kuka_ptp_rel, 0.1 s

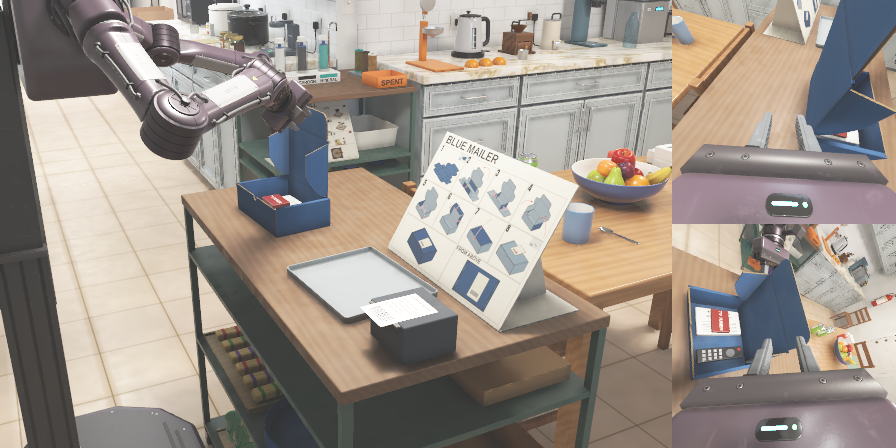R joints 21 54 -36 117 -34 -16 5, 536 -92 1141, 59 63 -51, 70 -9 71, 34. L joints 56 22 -42 27 -72 11 -1, 640 143 1004, 19 -77 -61, -97 -24 0, 34. Torso joints 921. Base. Camera -98 -1612 1545, 40 84 -38, 90 -43 -1

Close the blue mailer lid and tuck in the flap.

R: PTP_REL {A1 0.94, A2 -3.04, A3 -1.98, A4 -0.20, A5 2.04, A6 -3.17, A7 -3.97}
L: PTP_REL {A1 0.13, A2 -0.48, A3 -0.13, A4 0.00, A5 0.25, A6 -0.29, A7 0.17}
